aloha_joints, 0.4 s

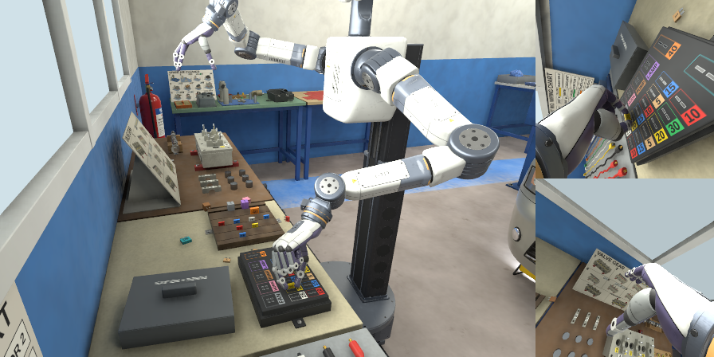R joints 100 24 -69 92 -115 99 -119, 595 -64 1261, 0 0 -100, 100 0 0, 96, tips 15 -12 123, 21 106 124, 4 106 125, -13 107 122, -28 104 102. L joints -31 61 9 108 9 -49 34, 418 571 855, 2 49 -87, -99 -11 -9, 3, tips 15 -37 123, 15 -64 125, 7 -45 63, -10 -43 56, -22 -42 51. Torso joints 763. Base. Camera 579 1133 1352, -17 -90 -39, -98 19 0
[-0.539, 1.068, 0.148, 1.877, 0.158, -0.855, 0.592, 0.03, 0.015, -0.037, 0.123, 0.015, -0.064, 0.125, 0.007, -0.045, 0.063, -0.010, -0.043, 0.056, -0.022, -0.042, 0.051, 1.737, 0.426, -1.210, 1.613, -2.002, 1.724, -2.068, 1.00, 0.015, -0.012, 0.123, 0.021, 0.106, 0.124, 0.004, 0.106, 0.125, -0.013, 0.107, 0.122, -0.028, 0.104, 0.102, 0.763, 0.000, 0.000, 0.000]

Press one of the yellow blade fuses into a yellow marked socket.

[-0.485, 1.105, 0.091, 1.846, 0.228, -0.879, 0.564, 0.00, 0.021, -0.071, 0.105, 0.025, -0.018, 0.098, 0.007, -0.045, 0.063, -0.010, -0.043, 0.055, -0.021, -0.042, 0.051, 1.737, 0.422, -1.212, 1.607, -2.004, 1.722, -2.070, 1.00, 0.015, -0.012, 0.123, 0.021, 0.106, 0.124, 0.004, 0.106, 0.125, -0.013, 0.107, 0.122, -0.028, 0.104, 0.102, 0.763, 0.000, 0.000, 0.000]
